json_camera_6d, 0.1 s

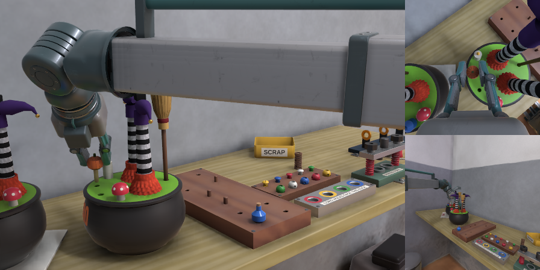R -181 34 774, 0 57 82, 100 -4 2, 24. Camera 1152, -3 -97 -24
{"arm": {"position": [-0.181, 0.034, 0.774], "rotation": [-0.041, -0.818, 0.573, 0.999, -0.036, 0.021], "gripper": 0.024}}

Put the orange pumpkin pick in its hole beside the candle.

{"arm": {"position": [-0.180, 0.044, 0.777], "rotation": [-0.041, -0.818, 0.573, 0.999, -0.036, 0.021], "gripper": 0.000}}
